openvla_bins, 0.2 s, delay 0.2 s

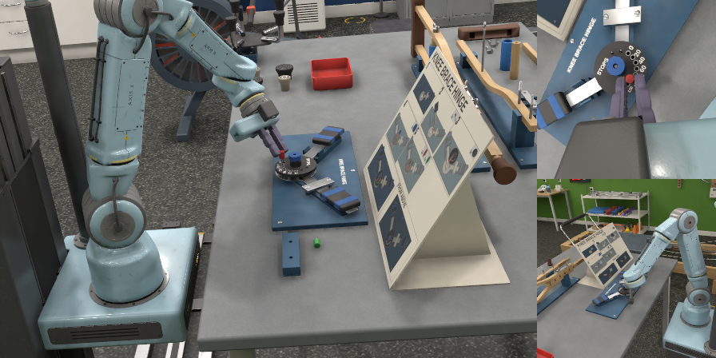R 25 -64 1528, 51 84 -17, -77 36 -53, 11. Base. Camera 1527, -9 -88 -47

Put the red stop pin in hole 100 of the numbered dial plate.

128 131 130 128 128 128 26 128 128 128
